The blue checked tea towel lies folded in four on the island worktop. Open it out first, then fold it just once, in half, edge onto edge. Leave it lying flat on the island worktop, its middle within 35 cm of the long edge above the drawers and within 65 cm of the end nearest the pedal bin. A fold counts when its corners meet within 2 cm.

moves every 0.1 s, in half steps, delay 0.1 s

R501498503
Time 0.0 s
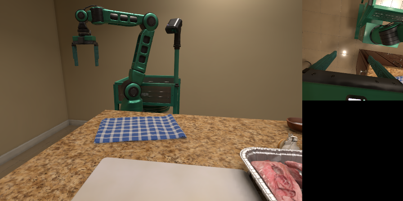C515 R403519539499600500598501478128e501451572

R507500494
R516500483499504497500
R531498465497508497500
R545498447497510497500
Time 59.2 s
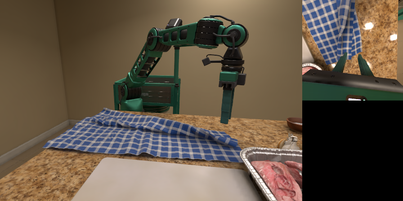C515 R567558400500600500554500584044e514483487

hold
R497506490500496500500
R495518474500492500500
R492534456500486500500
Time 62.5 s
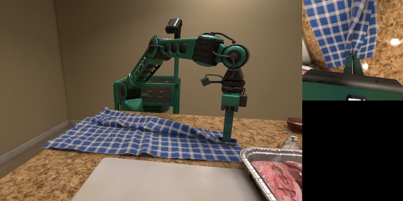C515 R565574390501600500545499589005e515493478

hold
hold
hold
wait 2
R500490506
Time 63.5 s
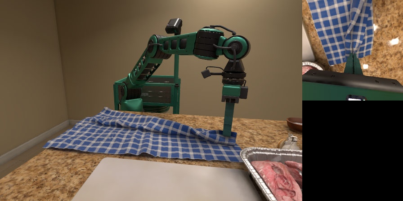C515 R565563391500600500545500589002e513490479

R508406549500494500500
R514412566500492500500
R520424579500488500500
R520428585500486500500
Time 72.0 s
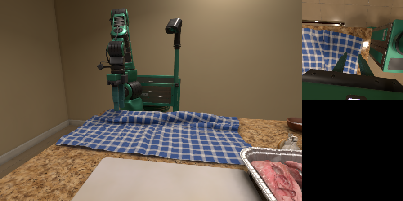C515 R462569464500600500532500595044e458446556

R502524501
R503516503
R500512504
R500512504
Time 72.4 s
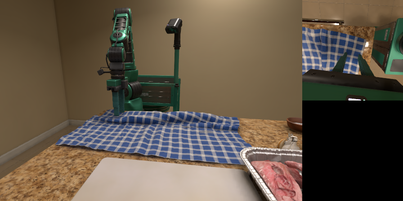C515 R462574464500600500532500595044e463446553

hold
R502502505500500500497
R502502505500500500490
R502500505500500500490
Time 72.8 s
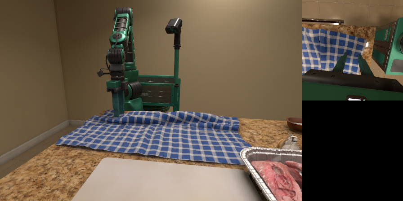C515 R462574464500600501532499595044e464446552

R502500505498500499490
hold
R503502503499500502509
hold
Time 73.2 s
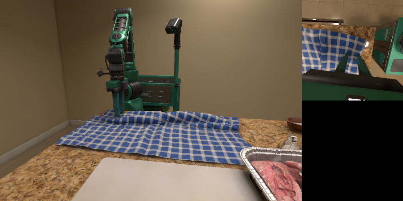C515 R462574464500600500532499595035e464446552

hold
hold
hold
R500500504498498499490
R500500506498498499490
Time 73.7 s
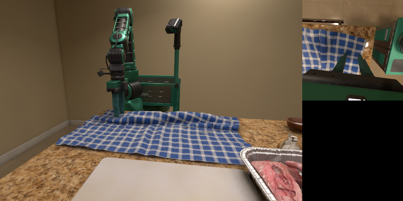C515 R462574464500600501532499595044e464446552

R500500506500500500490
hold
R500498504499500502490
R500500504497500501490
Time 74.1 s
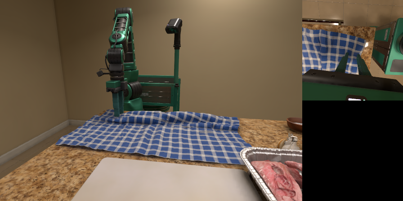C515 R462574464501600501532499595034e464446552

R503500503497500501490
R501498503500500500490
R502500505500500500490
R502500505500500500490
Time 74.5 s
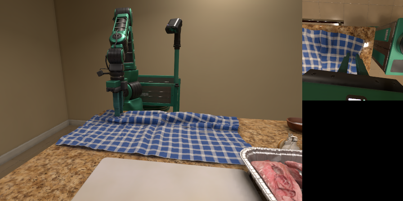C515 R462574464500600501532499595024e463446553

R502500505499500502490
R501500503499500502493
R503500503498498499493
R502500505
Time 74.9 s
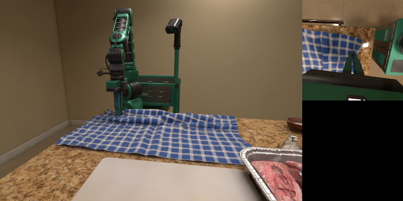C515 R462574464500600501532499595007e463446553

hold
R500500504500500500495
hold
hold
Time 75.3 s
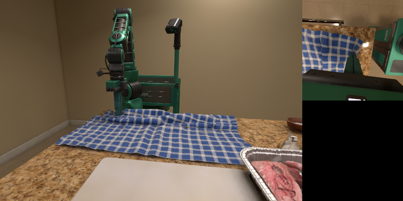C515 R462574464501600500532500595002e463446553

hold
hold
R504486506504500500500
R507468509510498497500
R510446517522498494500
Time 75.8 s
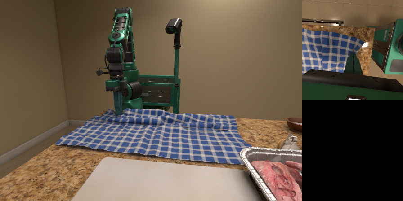C515 R462571464501600504531496595002e463446553

R509432525530498489500
R507442535535498488500
R505458545534498490500
R507470546532498491500e573518398
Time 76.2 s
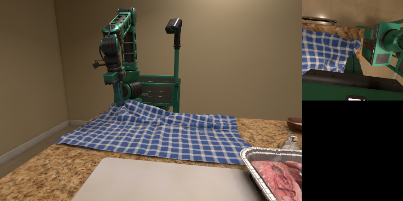C515 R464560470509596527529472592002e471446545

R505478552529498492500e555520401
R506496565522498494500e528512442
R508510572512498496500
R508512559505500498500
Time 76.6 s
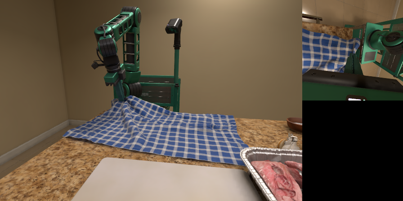C515 R465559481513590542526456586002e473447542

R506510539
R502504522
hold
hold
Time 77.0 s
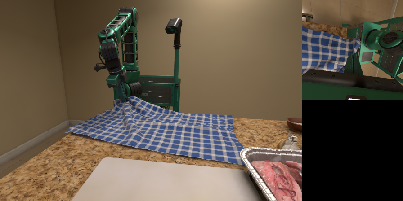C515 R466561485514589543526455586002e471446545

hold
hold
hold
hold
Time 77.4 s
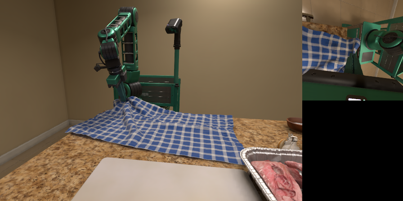C515 R466561485513589543526455586002e471446545

hold
R501510518
R505522526497500501500
R506532528492500503500
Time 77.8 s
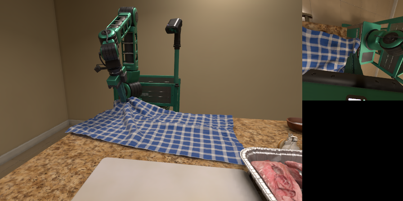C515 R467564487513590542526455586002e470446547

R506538524483500504500
R504538512471500508500
R500530496462498513500e437504544
R498516478462498515500e451506530
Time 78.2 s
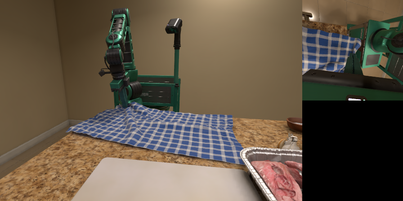C515 R467572489508596525528474592002e453447560

R499504465465500512500
R499498465474500507500
R498498467483500504500
R500500468490500504500
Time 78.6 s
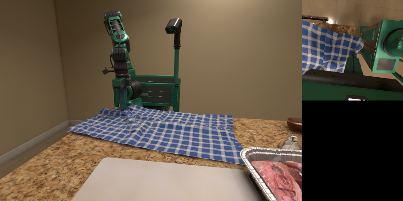C515 R466573481502600506529494596002e446448565

R499500470492500503500
R499500476493500501500
R499502480493500501500
R502502490
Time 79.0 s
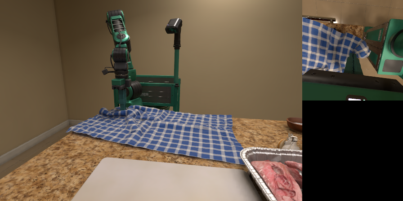C515 R466574474500600501529499596002e450447562

hold
hold
hold
R503498508500500500540
R504496512500500500540
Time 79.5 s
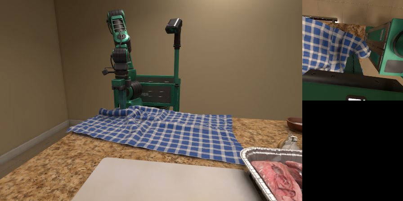C515 R466574473500600500529500596002e450447562

R505486515500500500540
R505474515500500500525
R504456510
R506442502500502500500
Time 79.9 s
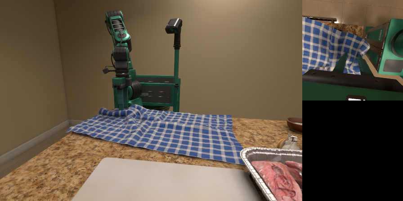C515 R466570475500600500529500596042e446448566

R508436480500508500500e528494474
R510436452500516500500
R512442432502524501500
R515452420502532501500
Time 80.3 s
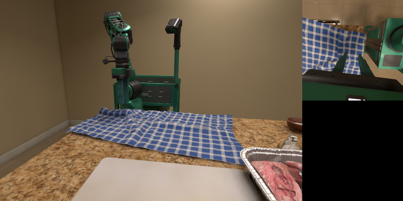C515 R468557468500600500537500593044e450447562

R521472411500542500500
R525490406498550499500
R524502402498554499500
R523506399497556501500
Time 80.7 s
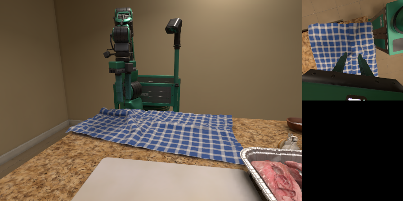C515 R472552447500600500565500576044e475446544

R521510405498554499500
R524510404498554499500
R523510399499556497500
R523506406499552497500
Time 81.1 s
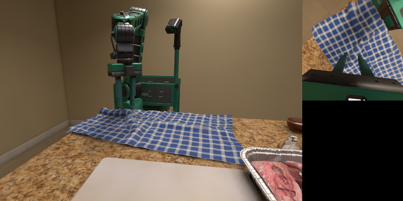C515 R477554425499600500590501544044e488453522

R521506409498550499500
R521506422498544499500
R516504439498534499500
R509500463498522499500
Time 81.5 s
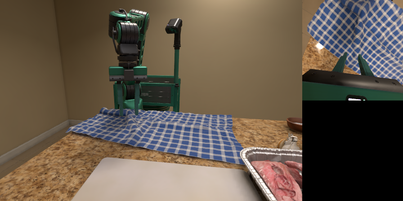C515 R481556406499600501599501511044e486460505

R509498484
R503498497
R501498503498500499500
hold
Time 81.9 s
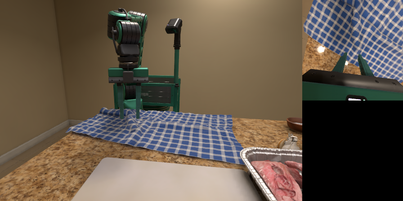C515 R482556403500600500600500504044e485461503

hold
hold
hold
hold
R490504504500508500540
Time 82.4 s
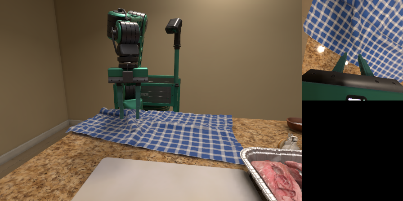C515 R482556403500600500600500504044e485461503

R474510505500518500540
R453518505500532500540
R439526506500540500540
R429534506499546502540
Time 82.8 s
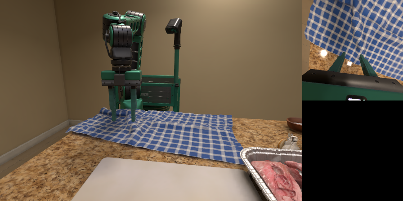C515 R473560403500600500599500483085e481461502

R431540505499546502540
R453544505500532500530
R477546504500514500500
R495534502
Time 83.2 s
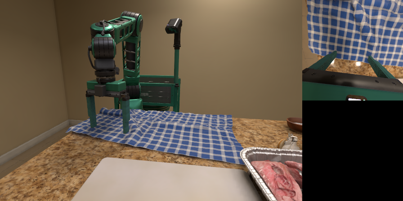C515 R462570403500600501592500460128e479462500

R499522502
R503514503
R503514503
hold
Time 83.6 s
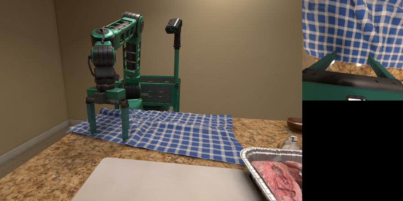C515 R462574403500600500592500460128e480463498

hold
hold
R502502501
R503502493500498500500
R506504481500496500500
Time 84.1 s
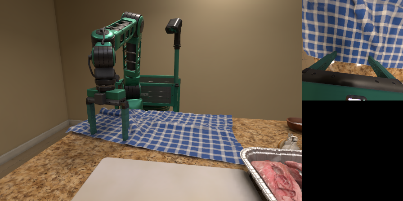C515 R462574403500600500592500460128e479464498

R511504468499492502500
R512504460500490500500
R511504457500490500500
R509504456500490500500
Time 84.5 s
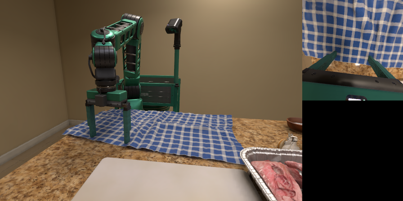C515 R464574396500600500594500466128e478468491

R514504454500488500500
R512504455500488500500
R513504456500488500500
R511504457499490502500
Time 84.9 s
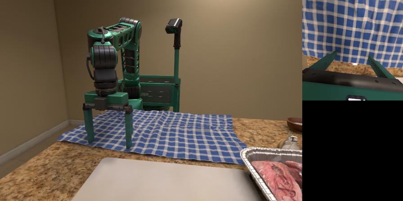C515 R466574386500600500597500474128e476474483

R510504463499492502500
R507504471500492500500
R504496484
R502486494
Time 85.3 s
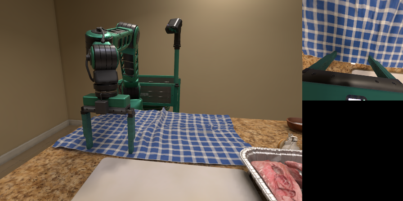C515 R468574378500600500598500480128e474479478

R502464501
R499450504
R500462504
hold
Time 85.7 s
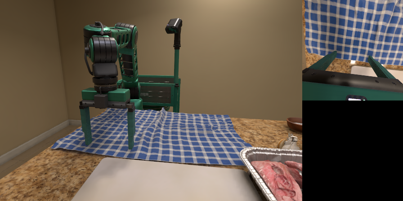C515 R468567378500600500598500480128e472477479

hold
R501498503
R502498505500500500460
R514496512500500500460
R532492522500498500460
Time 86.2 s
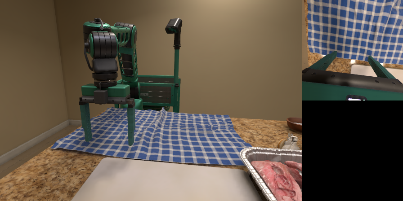C515 R469566378500600500598500480128e473477480

R554486532
R572484542499496502500
R588482550499494502460
R592482554500496500460
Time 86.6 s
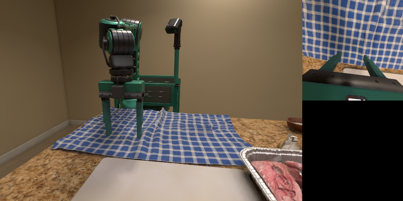C515 R483564386500600500598500482081e481471488

R594480555500496500463
R594480555500496500500
R596480556500496500500
R592480554500496500500
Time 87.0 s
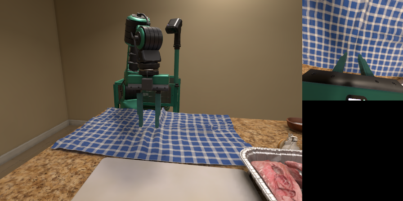C515 R503560397500600500599500485044e490465498

R597480558500494500500
R593480557500494500500
R594480555
R596482556502496501500
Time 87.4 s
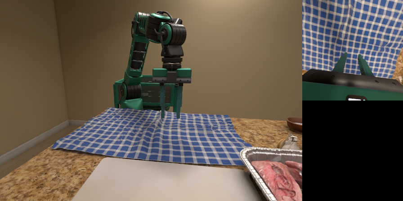C515 R524556409500600499599500489044e496461507

R594484555500496500500
R595486558500496500500
R595492560500496500500
R592500556500496500500
